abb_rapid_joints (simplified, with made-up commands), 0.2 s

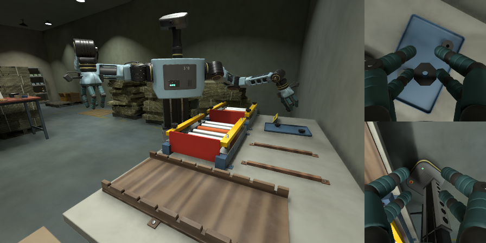R joints 81 100 -64 122 -79 104 -16, 332 -419 261, 0 0 -100, -78 -63 0, 39, tips 19 -28 131, 19 28 131, -19 28 131, -19 -28 131. L joints 120 135 -106 109 -131 82 -41, 211 709 158, 13 49 -86, 96 -26 0, 22, tips 19 19 131, 19 -19 131, -19 -23 132, -19 23 132. Torso joints 808. Base. Camera 1086 -191 379, -94 19 -28, 20 98 -3
T_ROB_R: MoveAbsJ [81.4,100.0,-64.2,121.8,-79.5,103.7,-15.7], v10, fine, tool0;
T_ROB_R: g_MoveTo 39.5;
T_ROB_R: Set_thumb [18.8,-27.7,131.1];
T_ROB_R: Set_index [18.6,28.0,131.0];
T_ROB_R: Set_middle [-18.6,27.7,131.1];
T_ROB_R: Set_ring [-18.6,-27.9,130.9];
T_ROB_L: MoveAbsJ [119.6,135.0,-106.0,108.6,-130.7,81.7,-41.3], v10, fine, tool0;
T_ROB_L: g_MoveTo 22.3;
T_ROB_L: Set_thumb [18.7,19.3,130.8];
T_ROB_L: Set_index [18.6,-19.2,130.7];
T_ROB_L: Set_middle [-18.6,-22.9,132.2];
T_ROB_L: Set_ring [-18.6,23.0,132.2];
Set_torso [808.1];
Set_base [0.0,0.0,0.0];

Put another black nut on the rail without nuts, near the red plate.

T_ROB_R: MoveAbsJ [81.3,100.0,-64.3,121.8,-79.5,103.6,-15.7], v10, fine, tool0;
T_ROB_R: g_MoveTo 39.3;
T_ROB_R: Set_thumb [18.8,-27.7,131.0];
T_ROB_R: Set_index [18.6,28.1,131.0];
T_ROB_R: Set_middle [-18.6,27.6,131.0];
T_ROB_R: Set_ring [-18.6,-28.4,130.8];
T_ROB_L: MoveAbsJ [119.9,133.8,-106.8,120.8,-131.3,90.2,-30.8], v300, fine, tool0;
T_ROB_L: g_MoveTo 22.9;
T_ROB_L: Set_thumb [18.7,18.9,130.5];
T_ROB_L: Set_index [18.6,-19.8,130.4];
T_ROB_L: Set_middle [-18.6,-14.9,130.2];
T_ROB_L: Set_ring [-18.6,15.0,130.3];
